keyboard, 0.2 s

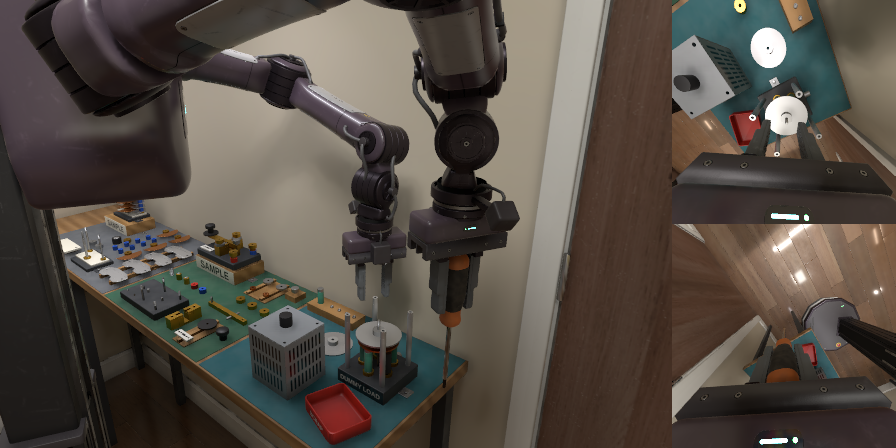R 144 314 548, 0 100 0, -94 0 -34, 29. L 66 455 831, 0 100 0, 96 0 26, 37. Base. Camera 647, 0 36 93, 100 1 0

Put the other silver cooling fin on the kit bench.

R> x29 L> d9 f20 s11
